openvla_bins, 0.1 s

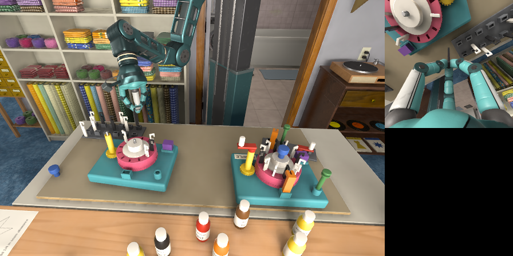R -197 -72 741, -1 77 64, -39 -59 71, 1, tips 0 -10 152, 8 5 152, -7 4 152. Base. Camera 559, 0 -80 -59

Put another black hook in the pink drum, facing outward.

132 134 118 126 107 112 0 128 129 128 127 128 128 128 127 128 128 128 128
